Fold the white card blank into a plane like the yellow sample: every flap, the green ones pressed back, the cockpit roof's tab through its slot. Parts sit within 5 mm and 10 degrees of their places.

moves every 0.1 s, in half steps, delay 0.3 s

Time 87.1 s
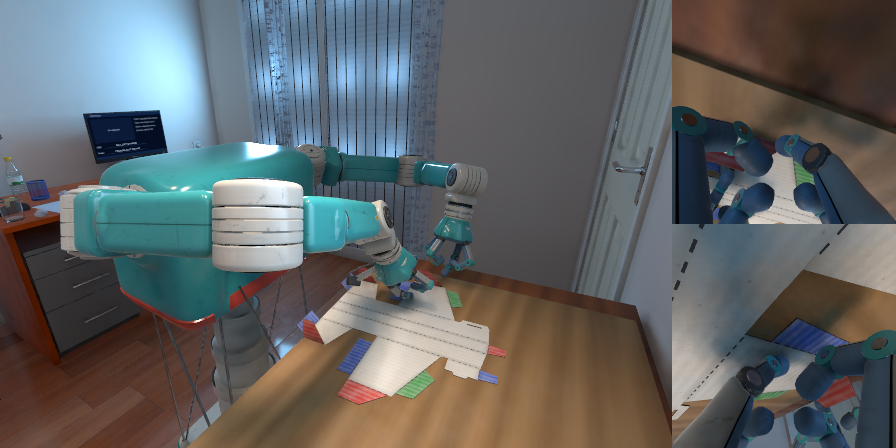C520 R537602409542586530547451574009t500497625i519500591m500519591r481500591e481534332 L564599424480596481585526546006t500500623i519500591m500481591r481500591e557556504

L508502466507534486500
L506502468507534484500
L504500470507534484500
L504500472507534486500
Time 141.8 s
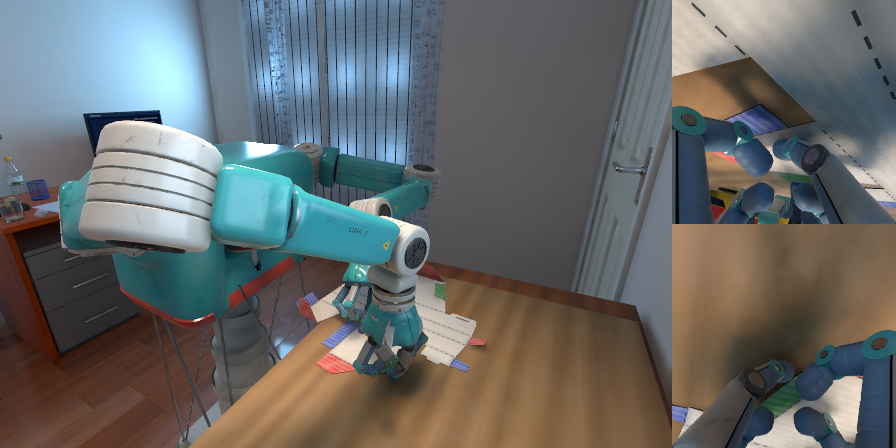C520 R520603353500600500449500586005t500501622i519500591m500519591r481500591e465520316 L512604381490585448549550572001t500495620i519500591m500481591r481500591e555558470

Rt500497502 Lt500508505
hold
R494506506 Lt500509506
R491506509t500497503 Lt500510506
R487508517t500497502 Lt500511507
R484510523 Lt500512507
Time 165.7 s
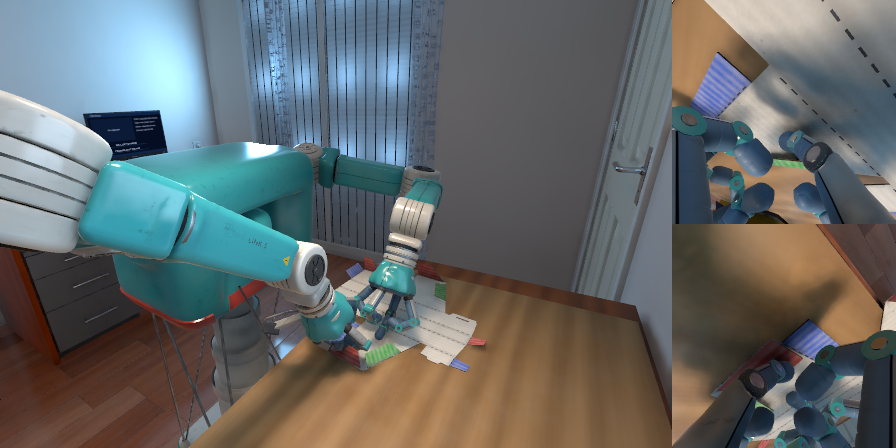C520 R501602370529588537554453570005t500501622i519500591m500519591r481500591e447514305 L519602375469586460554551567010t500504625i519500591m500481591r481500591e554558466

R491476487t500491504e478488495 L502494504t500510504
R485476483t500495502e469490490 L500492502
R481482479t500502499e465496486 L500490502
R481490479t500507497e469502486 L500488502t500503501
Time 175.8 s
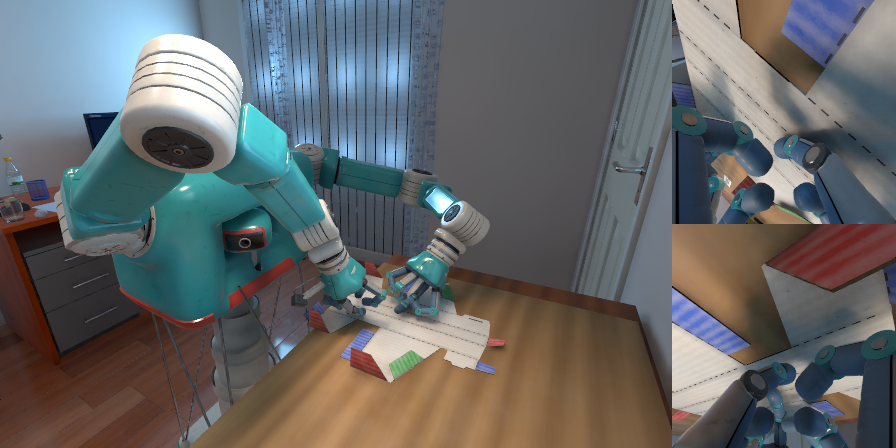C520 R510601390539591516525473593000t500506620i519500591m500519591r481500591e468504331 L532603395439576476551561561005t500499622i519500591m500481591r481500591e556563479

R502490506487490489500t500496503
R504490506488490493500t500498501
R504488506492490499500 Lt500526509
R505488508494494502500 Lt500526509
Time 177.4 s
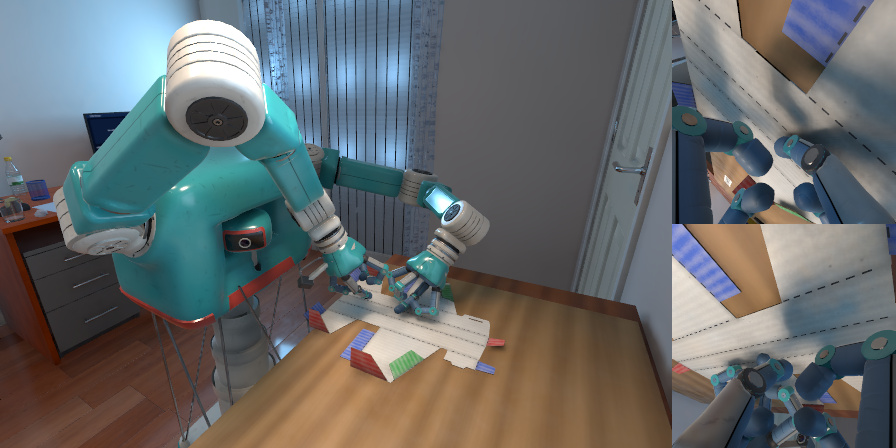C520 R514595396548588505521483596006t500500623i519500591m500519591r481500591e471499343 L532603395439576476551561561005t500499623i519500591m500481591r481500591e556562479

R489504483498492500500
R489504481502496500500
R489502481502496500500
R493502485498496500500
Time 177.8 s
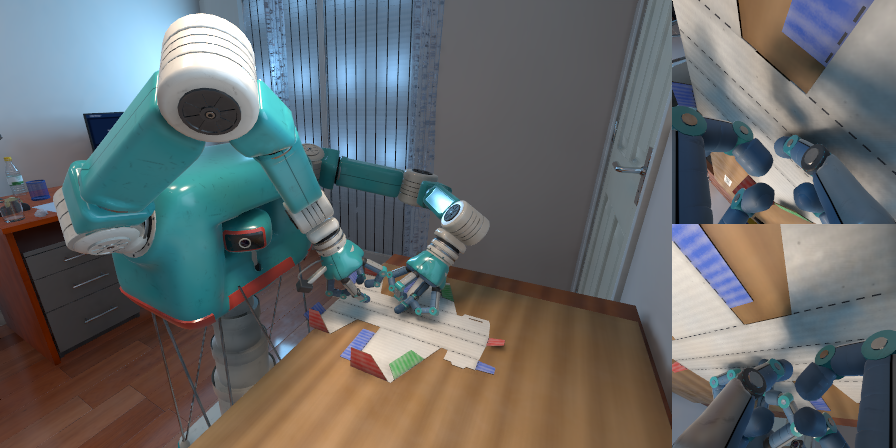C520 R512596393547588505513487598006t500500623i519500591m500519591r481500591e470498341 L532603395439576476551561561005t500499623i519500591m500481591r481500591e556562479

R495506488492496501500 Lt500527509
R493512489490498501500
R493514489492500501500
R496510494
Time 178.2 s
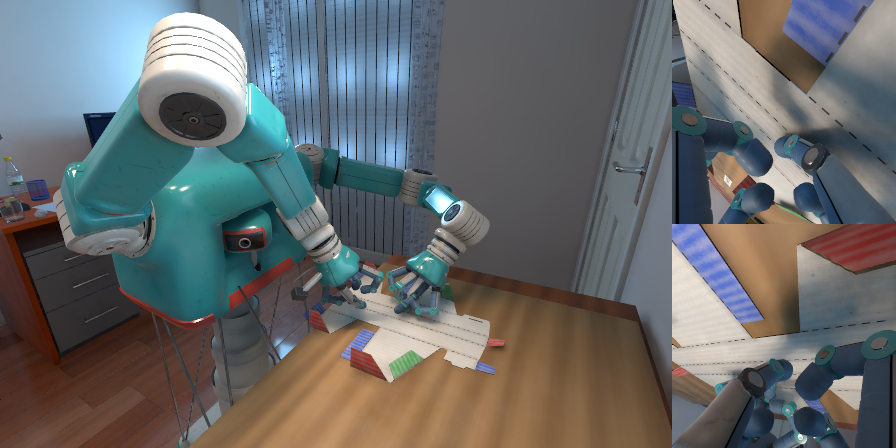C520 R510597390546589505510489599006t500500623i519500591m500519591r481500591e469498338 L532603395439576476551561561005t500499623i519500591m500481591r481500591e556562479

R500502498
hold
hold
hold
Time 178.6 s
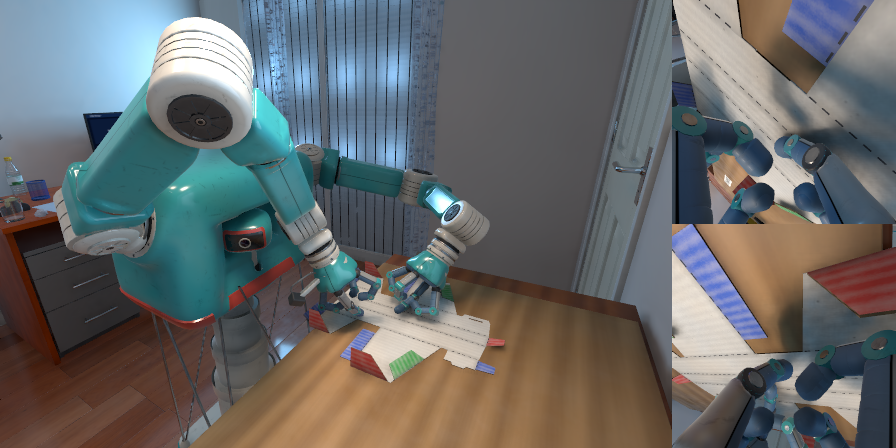C520 R509599388546589502510492599006t500500623i519500591m500519591r481500591e470499339 L532603395439576476551561561005t500500622i519500591m500481591r481500591e556562479

hold
R502498500
hold
R502500500
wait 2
R502498498501510510500
R502500498502518522500
R502502498504522526500
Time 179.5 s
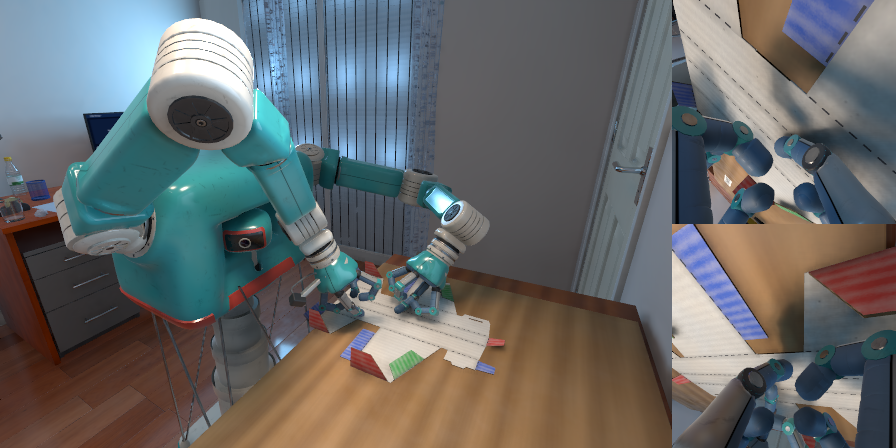C520 R509599388546589502510492599006t500500623i519500591m500519591r481500591e470499339 L532603395439576476551561561005t500500622i519500591m500481591r481500591e556562479

R500504496504522524500e505500512
R500502496504522524500 Lt500527510
R500502496504522526500
R500504494504522526500
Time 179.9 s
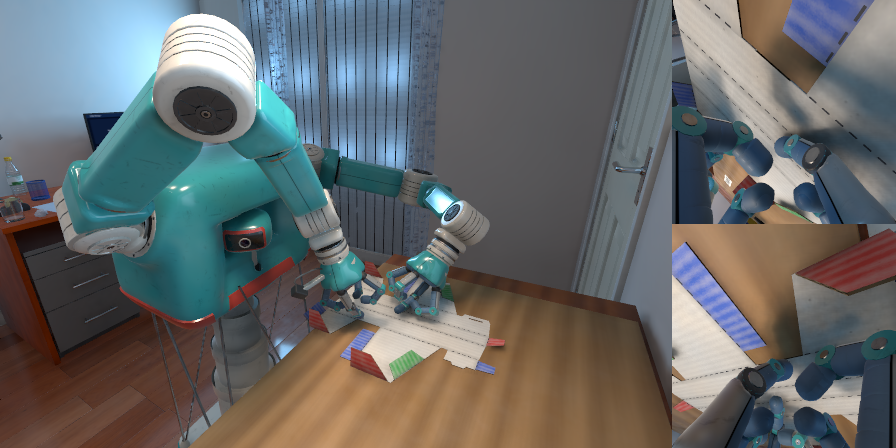C520 R509600387530595499526493596006t500500623i519500591m500519591r481500591e470498342 L532603395439576476551561561005t500500622i519500591m500481591r481500591e556562479

R500506494504522526500
R500504496504522524500 Lt500526508
R500504496504520522500
R500508498503512514500e510518499
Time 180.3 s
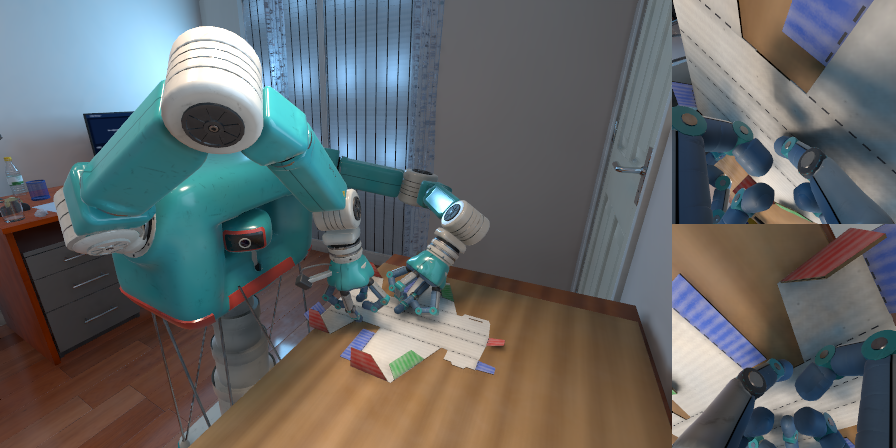C520 R509601386511599498542497590006t500500623i519500591m500519591r481500591e472502340 L532603395439576476551561561005t500499624i519500591m500481591r481500591e556562479

R500510500e508508507 Lt500527509
R500510500 Lt500529509
R502510500500500500500
R502510500
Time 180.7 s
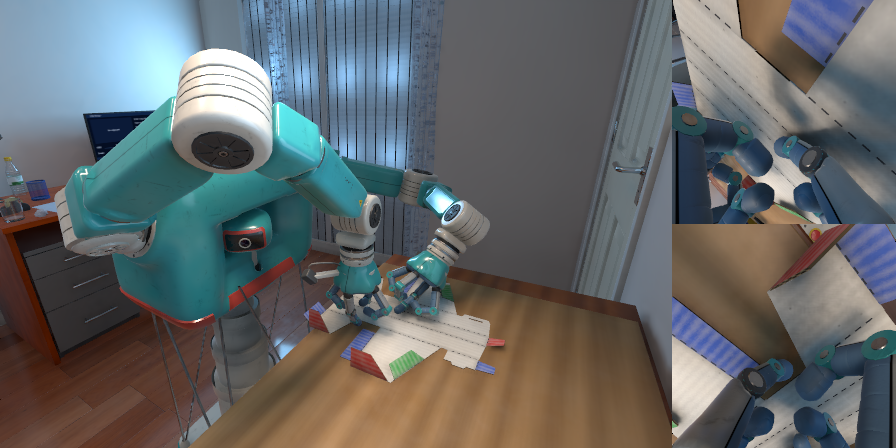C520 R508603386500600499551501586006t500500623i519500591m500519591r481500591e474506339 L532603395439576476551561561005t500499623i519500591m500481591r481500591e556562479

Lt500529509
hold
Rt500498502
R504510504 Lt500527508
R507508509 Lt500526508
R511508515t500497502
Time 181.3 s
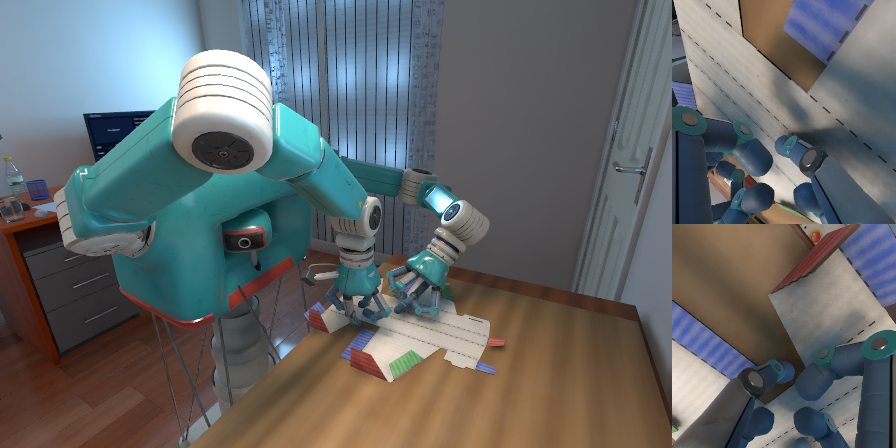C520 R508603386499600499551501586005t500501622i519500591m500519591r481500591e474506339 L532603395439576476551561561006t500500624i519500591m500481591r481500591e556562479

R516510523 Lt500526508
R518514525504500498500 Lt500525508
R515516517515500491500
R506516504527500484500t500505498 Lt500526508
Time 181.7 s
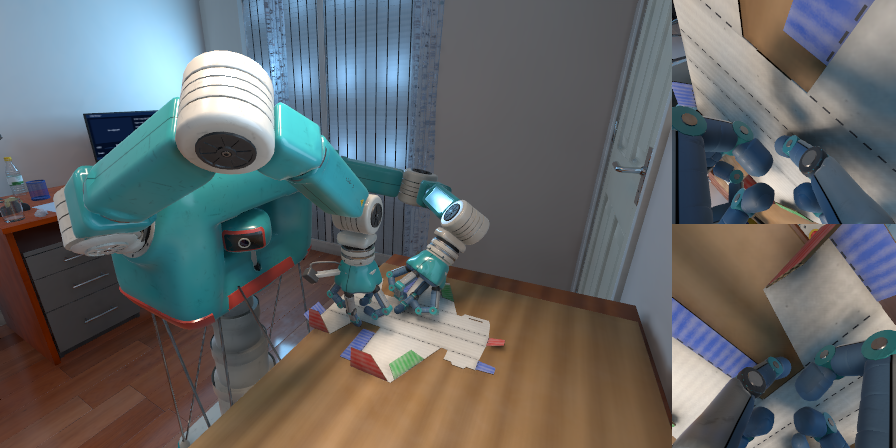C520 R509602387499600499551502586012t500494626i519500591m500519591r481500591e475506341 L532603395439576476552561561006t500500624i519500591m500481591r481500591e556562479

R504516500534500478500e476512444 Lt500526508
R504516500533500480500t500507497e476514446 Lt500524508
R504516502523498488500t500508496e486512467
Rt500507497e497508488
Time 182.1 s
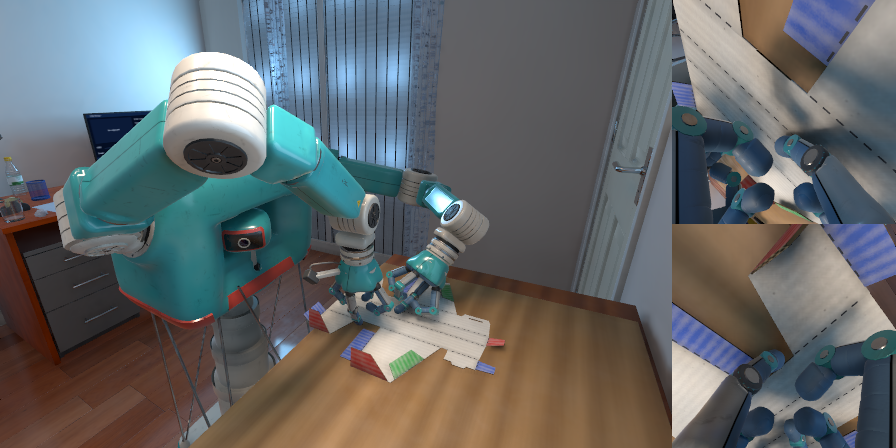C520 R510602389508599513551484584013t500493627i519500591m500519591r481500591e472507333 L532603395439576476552560561006t500500623i519500591m500481591r481500591e556562479

Rt500505497
Rt500504498
R504504506502500498500
R504502506508500495500
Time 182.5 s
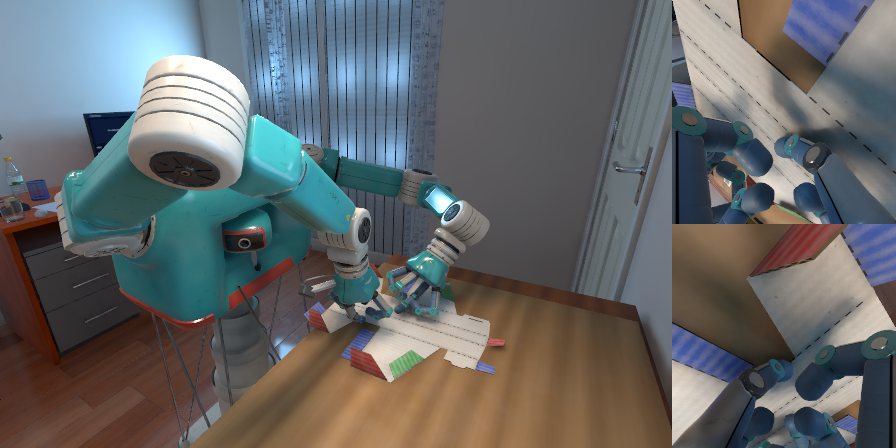C520 R510603388513597523550474583005t500501623i519500591m500519591r481500591e469508329 L532603395439576476551560561005t500499622i519500591m500481591r481500591e556563480

R502502506515500491500
R502504504519500489500
R502502504521500487500t500503498
R504500506521498487500
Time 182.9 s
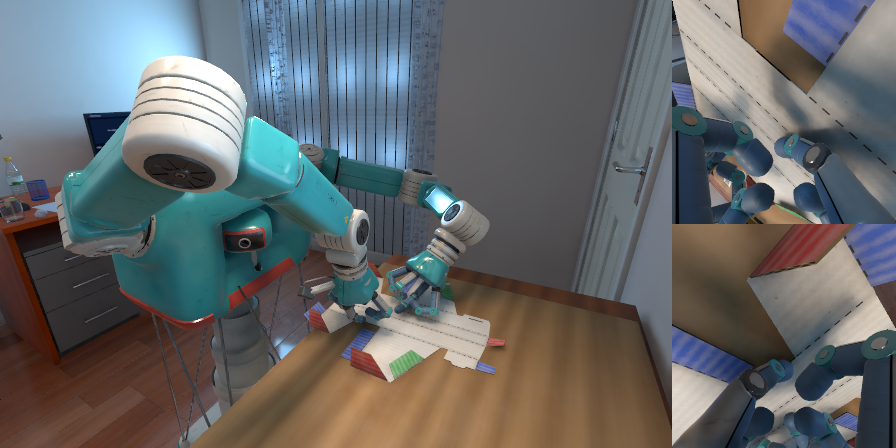C520 R510603388516595527549468581006t500500623i519500591m500519591r481500591e468509326 L532603395439576476552560561005t500500622i519500591m500481591r481500591e556562479

R503498508519498487500 Lt500524509
R503496508513500491500
R505492510506500496500
R505490510t500506497
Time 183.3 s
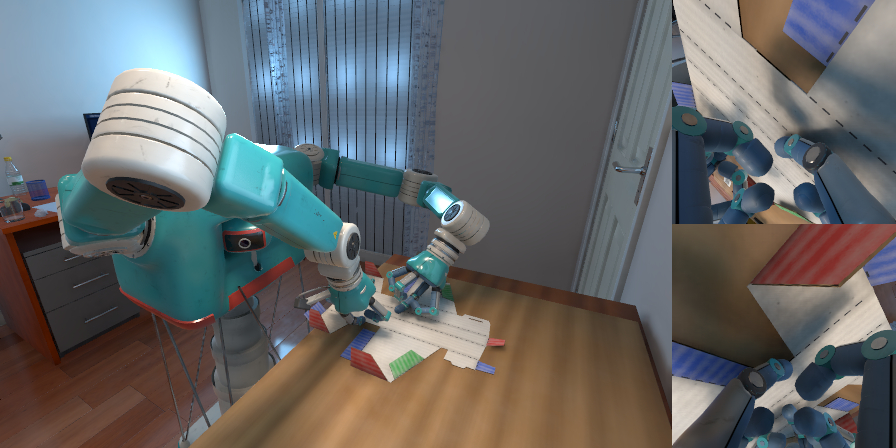C520 R510603389524589540546453576007t500499624i519500591m500519591r481500591e464512320 L532603395439576476552560561005t500500622i519500591m500481591r481500591e556562480

R505488510
Rt500509495
Rt500510494
Rt500511494
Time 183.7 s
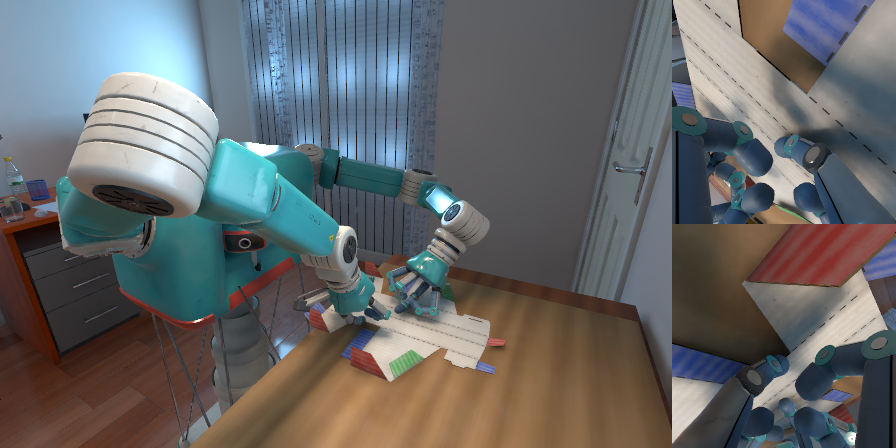C520 R510602389525588542546452575011t500496626i519500591m500519591r481500591e464512319 L532603395439576476551560561005t500500622i519500591m500481591r481500591e556562480

Rt500512493
Rt500512493
R505494508t500513492
R505490510t500513492 Lt500523509
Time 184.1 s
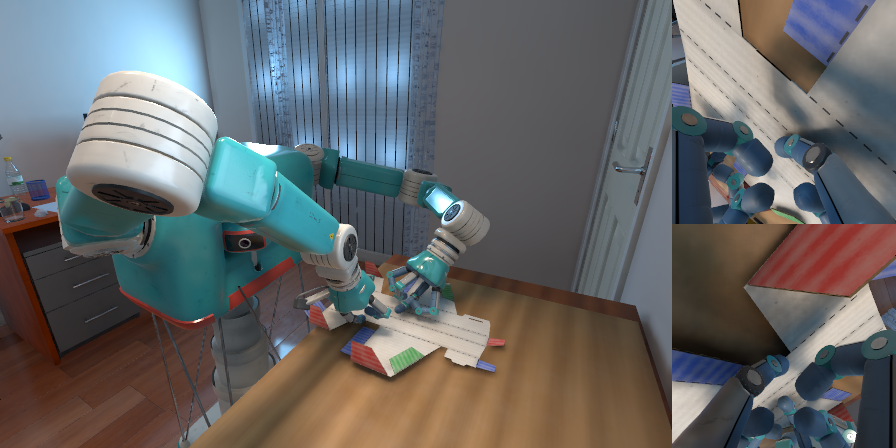C520 R510602389525588542546452575010t500496625i519500591m500519591r481500591e464512319 L532603396439576476552560561005t500500622i519500591m500481591r481500591e556562480

R507486513t500513492
R507484513t500514491
R509486515
R509486515500498498500t500514491 Lt500523509
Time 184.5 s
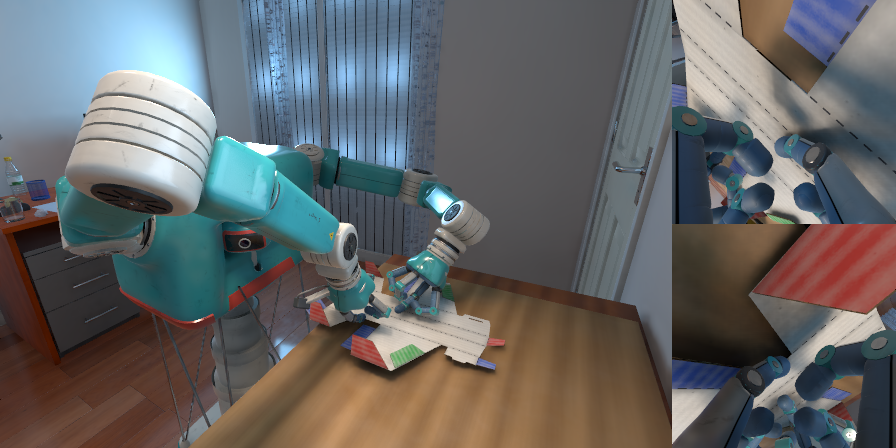C520 R510601389524588541546452575009t500497625i519500591m500519591r481500591e463511319 L532603396439576476552560561006t500500623i519500591m500481591r481500591e556562480

R509486517500498500500t500514491
hold
R507498513t500509494 Lt500522507
Rt500495504 Lt500521507
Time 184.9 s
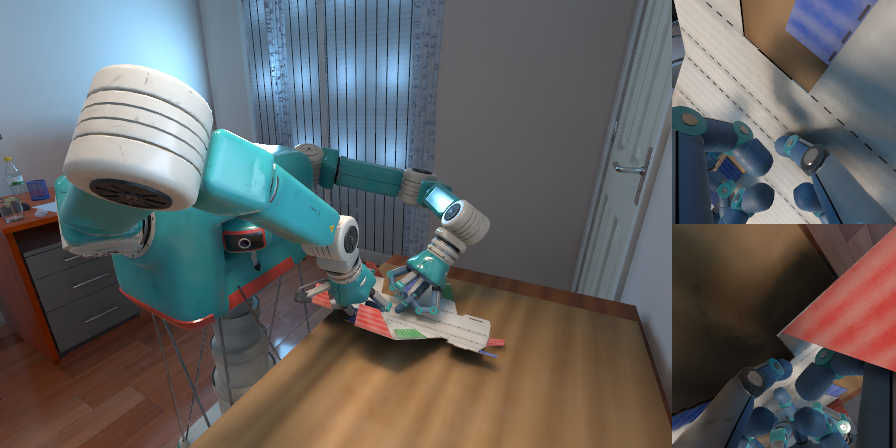C520 R511598390524588541546453575002t500504621i519500591m500519591r481500591e463510320 L532603396439576476552560561005t500500624i519500591m500481591r481500591e556562480

Rt500490507
R498498498t500490507 Lt500525509
R495498492498502500500t500494503
R489498485496502502500e492486501
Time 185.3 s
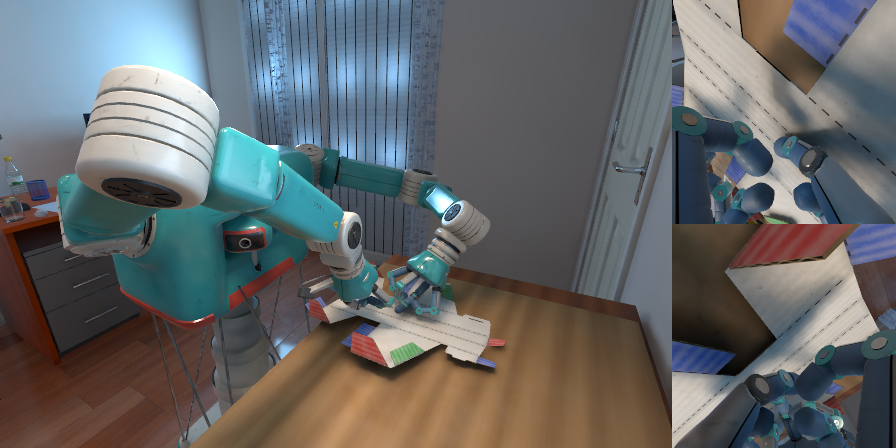C520 R512598392524588541545452575000t500506620i519500591m500519591r481500591e464511320 L532603396439576476551560561004t500499623i519500591m500481591r481500591e556562480

R487506483496502502500
R489514483496500502500 Lt500527508
R493518487496500504500
R498518496
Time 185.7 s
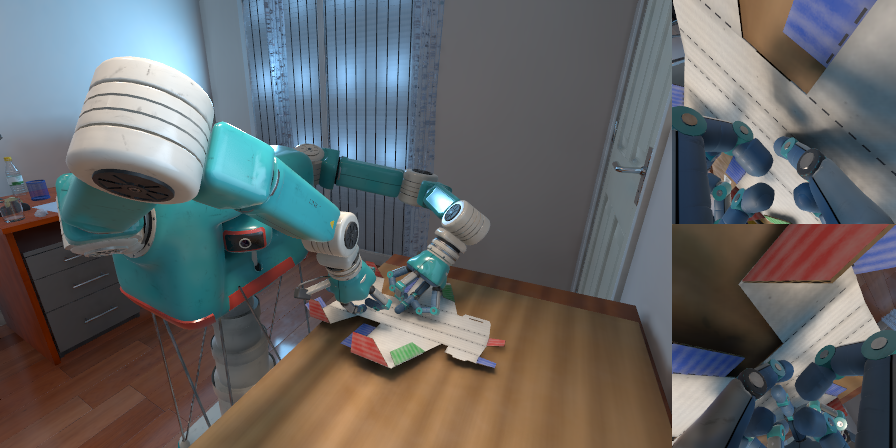C520 R510599389524589539547454576006t500500623i519500591m500519591r481500591e463509320 L532603396439576476551561561004t500499624i519500591m500481591r481500591e556562480

R504512504498500502500 Lt500527508
R505506510 Lt500525508
R505500512500500498500
R507498511502500498500
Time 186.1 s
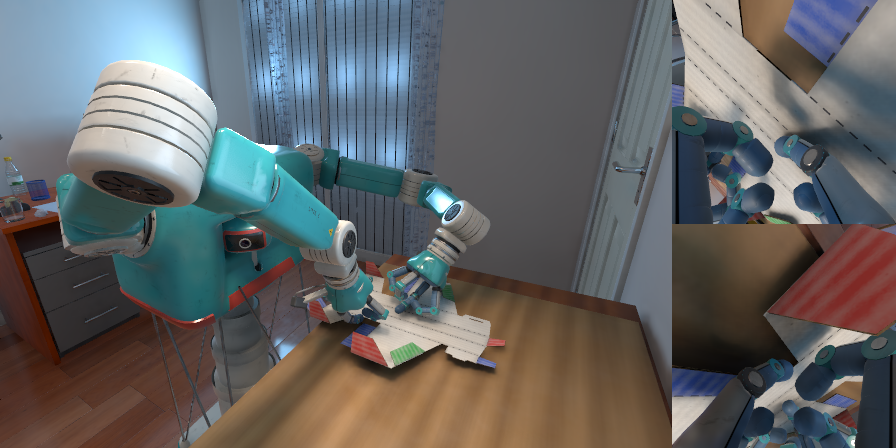C520 R509602388522590537547457577006t500500623i519500591m500519591r481500591e464510321 L532603395439576476551561561005t500500623i519500591m500481591r481500591e556562480

R505498508t500501500
R505498508502500498500 Lt500524509
R505496508t500504499
R505498508t500505498
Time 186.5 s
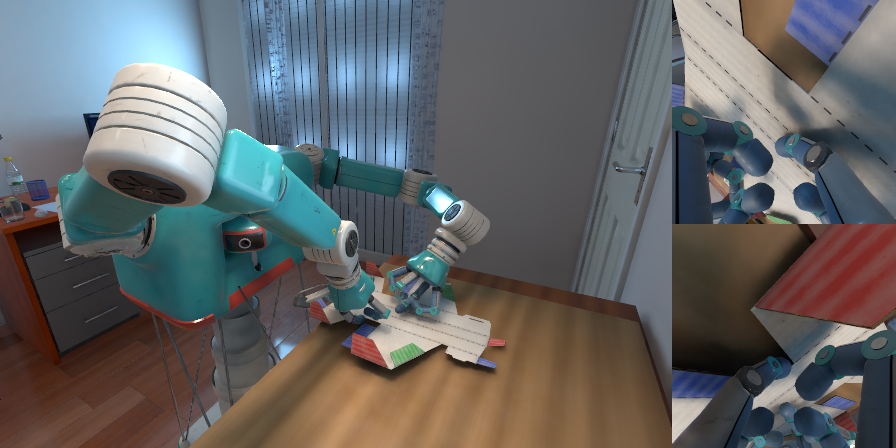C520 R510603389523590538547456576009t500497624i519500591m500519591r481500591e465510322 L532603396439576476552560561006t500500622i519500591m500481591r481500591e556562480

Rt500506497 Lt500523509
hold
Rt500507496
R505496508500498500500t500508496
R507494511498498502500t500509495
R507492513500498498500
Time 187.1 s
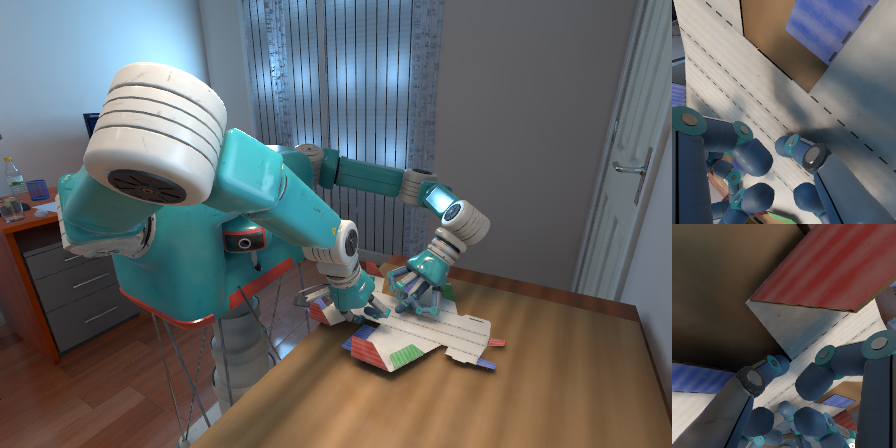C520 R510602390523590538547456576010t500496625i519500591m500519591r481500591e465510322 L532603396439576476552560561006t500500623i519500591m500481591r481500591e556562480

R505490512501498492500t500510494
R505490512497496490500t500511494
R507492513489492487500t500511494
R507494513485492487500t500511494 Lt500522508
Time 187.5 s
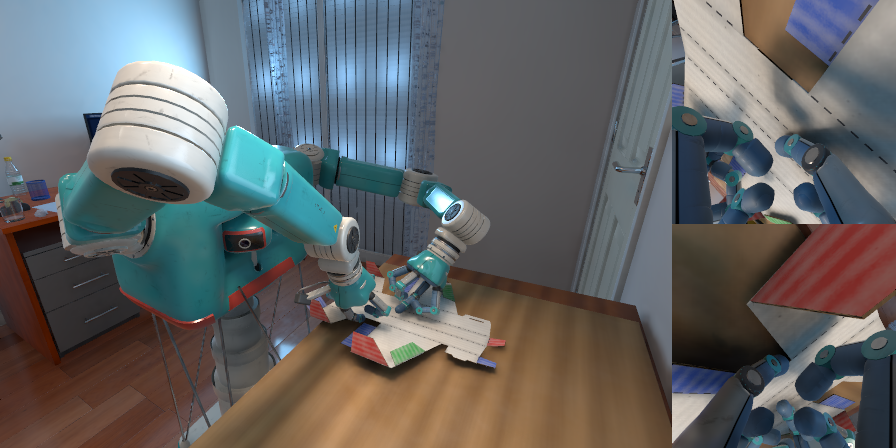C520 R510601390524590536546457577010t500496625i519500591m500519591r481500591e465509323 L532603396439576476552560561006t500500623i519500591m500481591r481500591e556562480

R507494515485492487500t500511494e513474541
R505496514485492489500t500510494
R507496517485492489500
R507496517487490489500
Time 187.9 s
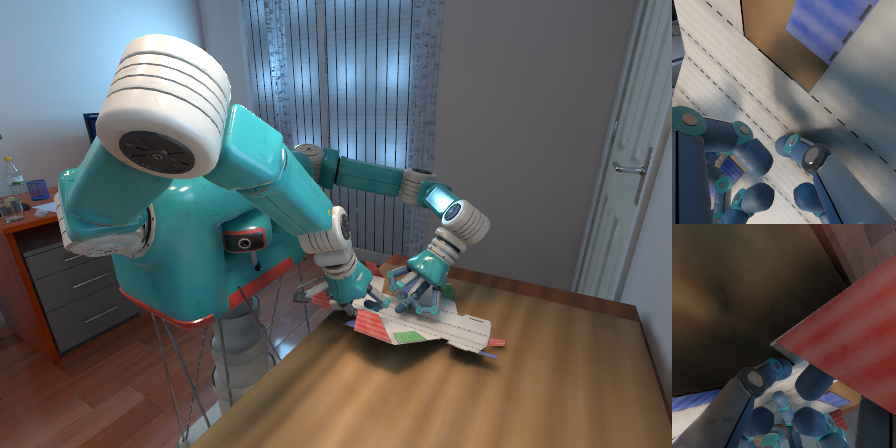C520 R510600390530591528539461584006t500500623i519500591m500519591r481500591e466503329 L532603396439576476552560561006t500500623i519500591m500481591r481500591e556562480

R505498516485490489500t500506497
R505498516481488485500t500505497
R505496518477484482500 Lt500522508
R505498518479484483500t500505497
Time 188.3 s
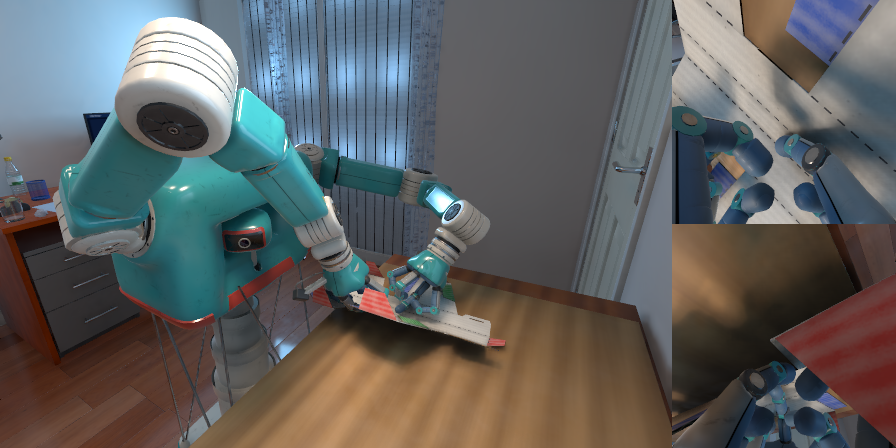C520 R511599391536591519531469590003t500503622i519500591m500519591r481500591e467500334 L532603396439576476552560561006t500500623i519500591m500481591r481500591e556562480

R507498519485486487500t500505497
R507498517489488491500 Lt500521508
R507498517492490493500t500506497
R507498517494492498500
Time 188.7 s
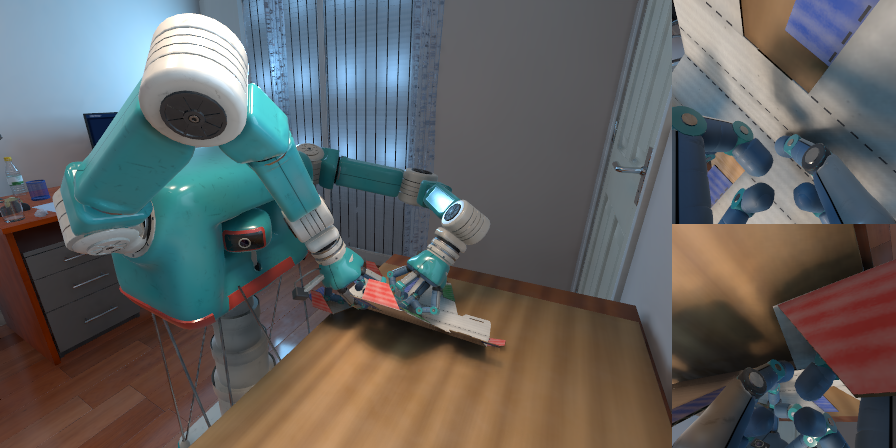C520 R511597392545589509519480596005t500501623i519500591m500519591r481500591e469498339 L532603396439576476552560561006t500500623i519500591m500481591r481500591e556562480

R507500515496492502500t500505498
hold
Rt500502499
Rt500503498
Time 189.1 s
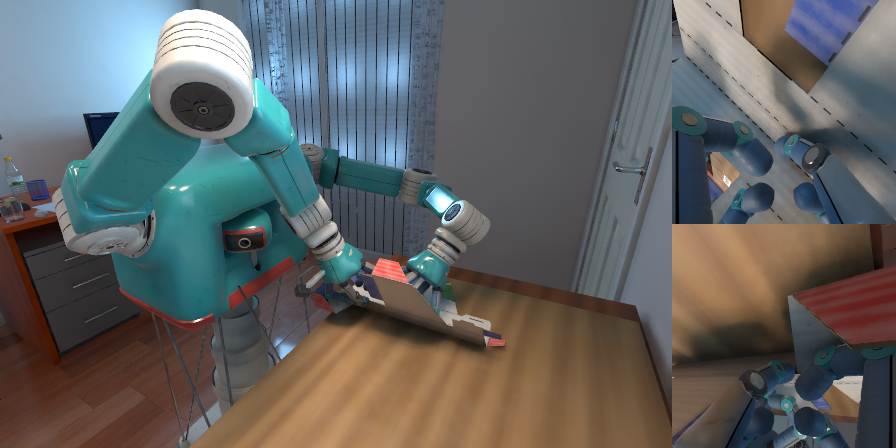C520 R512596394547588507513485598003t500503622i519500591m500519591r481500591e470496343 L532603396439576476552560561005t500500623i519500591m500481591r481500591e556562480

hold
Rt500502499
R502504500496500500500t500501499
R502508496492500499500
R504508500492498501500t500500499
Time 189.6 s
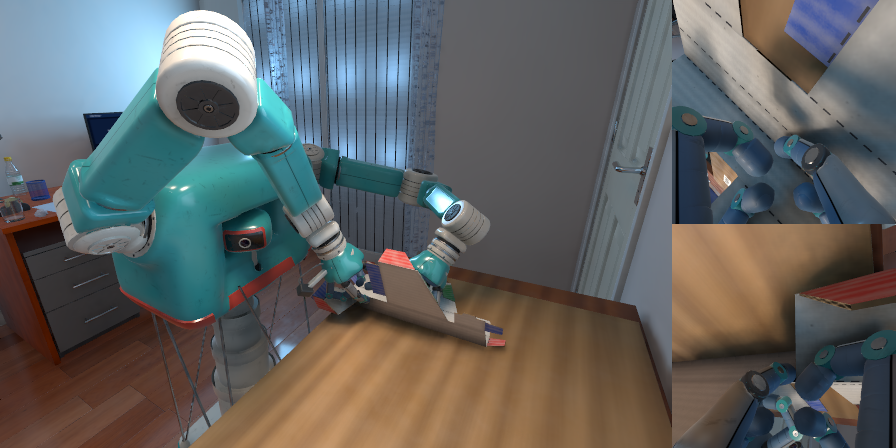C520 R512597394546588508512485598003t500503622i519500591m500519591r481500591e470497343 L532603396439576476552560561005t500499623i519500591m500481591r481500591e556562480

R506502506492498501500t500499500
R507500511t500499501
R509498513496500500500t500499501
R507498511498512500500
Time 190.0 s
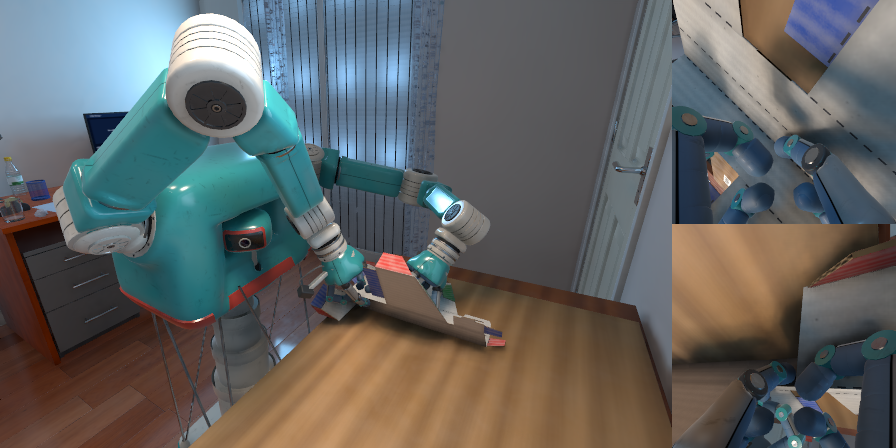C520 R513598394546589503512491599004t500502622i519500591m500519591r481500591e471497347 L532603396439576476552560561005t500499623i519500591m500481591r481500591e556562480

R505496510502526500500e508500525
R504498506504532498500e508502525
R504500506504534498500i501500501 Lt500522509
R504504504504536498500
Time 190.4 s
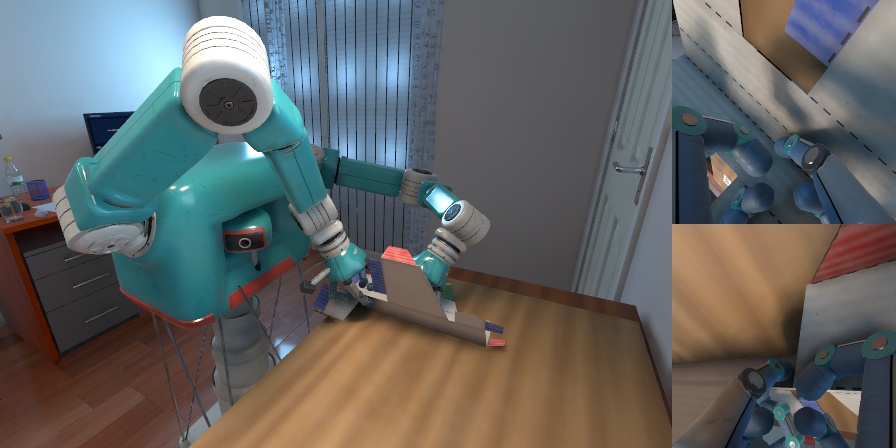C520 R514598396545589498520492598006t500500623i519500591m500519591r481500591e473496351 L532603396439576476552560561005t500499623i519500591m500481591r481500591e556562480

R502508504504534498500
R502510502502522498500t500499500 Lt500521507
R504512502 Lt500520507
R504512502i503500505
